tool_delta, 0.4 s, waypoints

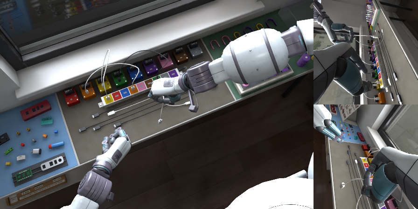R 19 1086 444, -2 100 -1, -96 -2 27, 0, tips 24 49 134, 28 65 136, 9 56 79. L -175 1124 314, -36 65 67, -80 16 -58, 14, tips 21 -34 153, 23 -82 154, 8 -55 93. Base. Camera 1299, 0 93 37, 100 0 0

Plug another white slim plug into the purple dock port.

R442418400501499448500t501512493i502490494m500500500 L546356489526506523501t500500500i500500500m500500500 B500500500
